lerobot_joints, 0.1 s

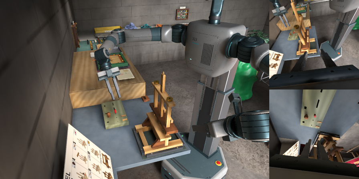R joints 86 48 -91 95 -70 62 -35, 642 -169 197, 2 54 -84, -97 21 11, 26. L joints 72 65 -67 89 -49 92 -84, 531 334 268, -27 -70 -66, -94 35 0, 60. Torso joints 788. Base. Camera 1054 623 759, -49 -71 -50, -81 58 -3
{"right_j1.pos": 85.9, "right_j2.pos": 47.7, "right_j3.pos": -91.0, "right_j4.pos": 95.1, "right_j5.pos": -69.9, "right_j6.pos": 62.0, "right_j7.pos": -35.3, "right_grip.pos": 20, "left_j1.pos": 71.9, "left_j2.pos": 64.9, "left_j3.pos": -67.5, "left_j4.pos": 89.4, "left_j5.pos": -49.0, "left_j6.pos": 92.2, "left_j7.pos": -84.0, "left_grip.pos": 47, "t1.pos": 788.2, "forward.pos": 0.0, "left.pos": 0.0, "turn_left.pos": 0.0}

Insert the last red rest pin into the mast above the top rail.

{"right_j1.pos": 78.2, "right_j2.pos": 50.6, "right_j3.pos": -88.0, "right_j4.pos": 89.1, "right_j5.pos": -65.1, "right_j6.pos": 63.5, "right_j7.pos": -58.6, "right_grip.pos": 20, "left_j1.pos": 71.9, "left_j2.pos": 64.8, "left_j3.pos": -67.5, "left_j4.pos": 89.4, "left_j5.pos": -49.0, "left_j6.pos": 92.3, "left_j7.pos": -84.0, "left_grip.pos": 47, "t1.pos": 788.2, "forward.pos": -0.1, "left.pos": -0.1, "turn_left.pos": 0.0}
